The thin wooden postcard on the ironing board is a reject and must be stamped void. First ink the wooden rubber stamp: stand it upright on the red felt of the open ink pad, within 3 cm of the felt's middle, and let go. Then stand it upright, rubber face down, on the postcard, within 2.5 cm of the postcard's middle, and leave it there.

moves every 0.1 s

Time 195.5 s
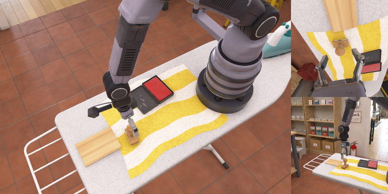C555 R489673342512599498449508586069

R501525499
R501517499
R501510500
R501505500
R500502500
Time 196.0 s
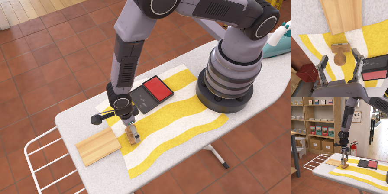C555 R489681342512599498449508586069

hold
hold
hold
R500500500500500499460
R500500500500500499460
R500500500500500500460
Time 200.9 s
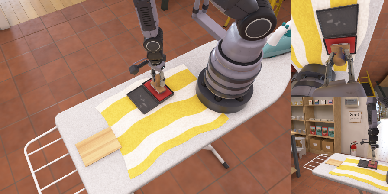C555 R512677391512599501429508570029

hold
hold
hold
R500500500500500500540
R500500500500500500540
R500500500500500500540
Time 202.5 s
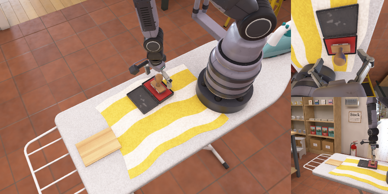C555 R512677391512599501429508570092

R500500501500500500460
R500500500500500500460
R500500499500500500460
R500500500500500500460
R500500500500500500460
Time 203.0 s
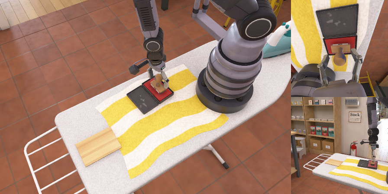C555 R512677391512599501429508570058

R500500500500500500460
R500500500500500500460
R500500500500500500460
R500500500500500500465
hold
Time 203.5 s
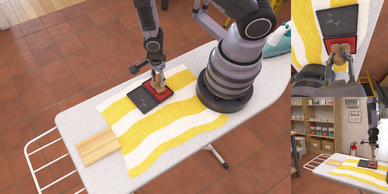C555 R512677391512599501429508570029

hold
R499498499
R497491496
R492484491
R481480479
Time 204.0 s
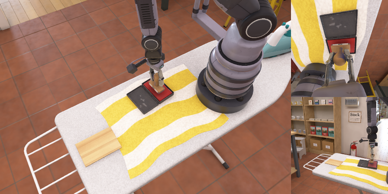C555 R510673388512599501429508570028

R471479468
R465483461
R462488459
R462493458
R461496457
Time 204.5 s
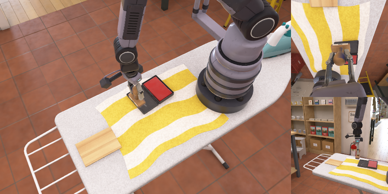C555 R492666367512599501429508570028

R462500457
R461502456
R462505457
R463508459
R464513460
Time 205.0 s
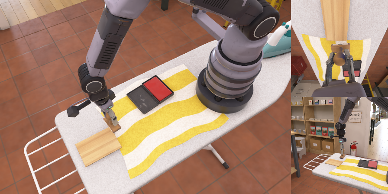C555 R472669344512599501429508570028

R467517463
R476519473
R486518484
R493513493
R498507498
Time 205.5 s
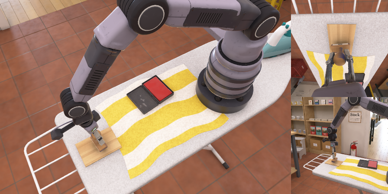C555 R463677334512599501429508570028

hold
R500501500
hold
hold
hold
R499502500
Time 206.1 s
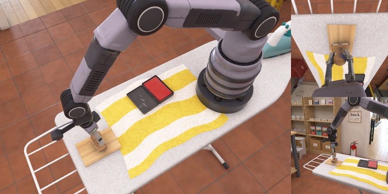C555 R463678334512599500429508570028

R498504500
R498505500
R499504499
R499504499
R499504500
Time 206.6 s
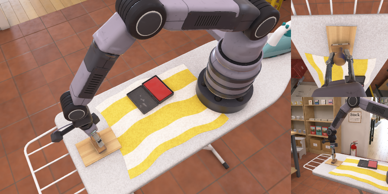C555 R462680334512599500429508570028

R500503500
R500503500
R500500500
hold
hold
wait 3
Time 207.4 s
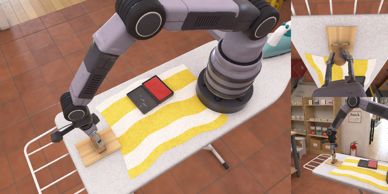C555 R462680334512599500429508570028

R500500500500500500540
R500500500500500500540
R500500500500500500540
R500500500500500500537
hold
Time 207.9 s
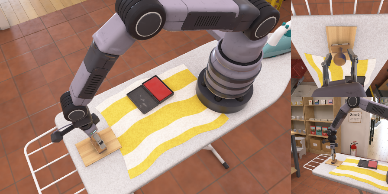C555 R462680334512599500429508570052

hold
hold
hold
R500498500
R499491500
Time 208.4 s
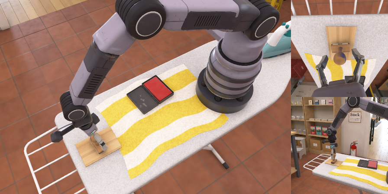C555 R462680334512599500429508570069

R498481500
R496468500
R495459500
R494456500
R495460500
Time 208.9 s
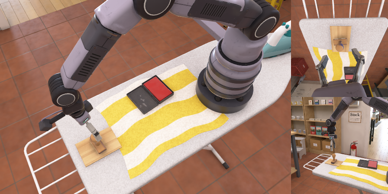C555 R460661333512599500429508570069

R497469500
R498480500
R499489500
R499494500
hold
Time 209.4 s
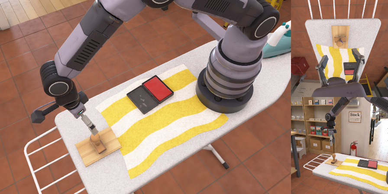C555 R459653333512599500429508570069

hold
hold
hold
hold
hold
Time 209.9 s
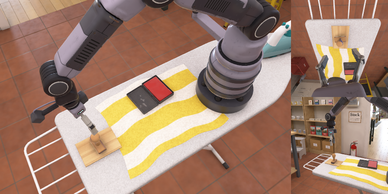C555 R459653333512599500429508570069

hold
hold
hold
hold
hold
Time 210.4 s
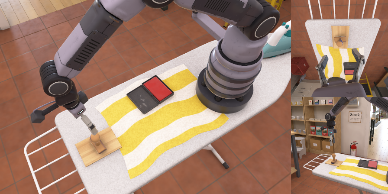C555 R459653333512599500429508570069

done
